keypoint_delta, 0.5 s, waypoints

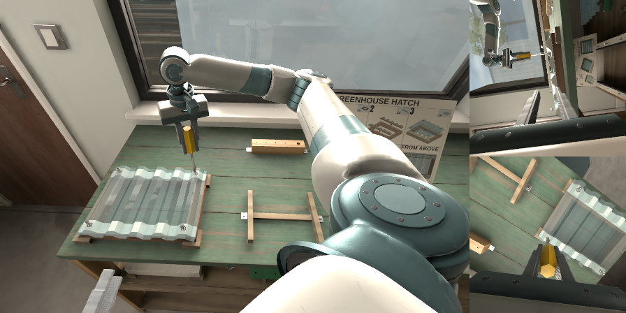R -140 464 517, 0 100 0, -93 -1 -37, 28. L -295 573 170, 4 -1 100, 0 100 1, 40. Base. Head -45 44. Camera 641, 0 70 72, 100 0 0

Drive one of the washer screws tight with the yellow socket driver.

R499499499455500502546501498 L500500500 B500500500
